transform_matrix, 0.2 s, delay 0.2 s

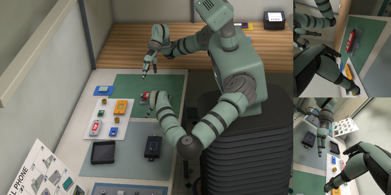R 400 -130 1026, 15 21 -97, 63 73 26, 60, tips 13 -11 103, 13 88 104, 5 36 63. L 426 -2 934, 43 -30 -85, 30 94 -18, 60, tips 13 11 103, 13 -88 104, 5 -37 62. Base. Camera 499 1518 2096, -4 -81 -59, -99 11 -9
right matrix: -0.759 0.633 0.150 0.400 0.650 0.730 0.210 -0.130 0.023 0.257 -0.966 1.026; gripper: 0.060; thumb: 0.013 -0.011 0.103; index: 0.013 0.088 0.104; middle: 0.005 0.036 0.063
left matrix: -0.850 0.298 0.435 0.426 0.174 0.937 -0.302 -0.002 -0.498 -0.181 -0.848 0.934; gripper: 0.060; thumb: 0.013 0.011 0.103; index: 0.013 -0.088 0.104; middle: 0.005 -0.037 0.062
base: 0.000 0.000 0.000

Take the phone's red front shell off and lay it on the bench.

right matrix: -0.927 0.352 0.129 0.371 0.361 0.931 0.051 -0.183 -0.102 0.094 -0.990 0.990; thumb: 0.013 -0.010 0.103; index: 0.013 0.089 0.104
left matrix: -0.850 0.298 0.435 0.426 0.174 0.937 -0.302 -0.002 -0.497 -0.181 -0.848 0.934; thumb: 0.013 0.010 0.103; index: 0.014 -0.089 0.104; middle: 0.005 -0.036 0.063
